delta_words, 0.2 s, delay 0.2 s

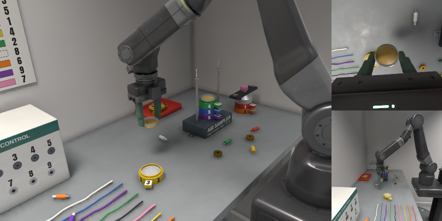R -69 378 804, 0 100 0, 75 0 66, 54. Base. Camera 1323, -2 40 92, 100 5 0

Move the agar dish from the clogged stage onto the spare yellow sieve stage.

R left 1 down 23 near 93 cw 4 close 2 B500500500
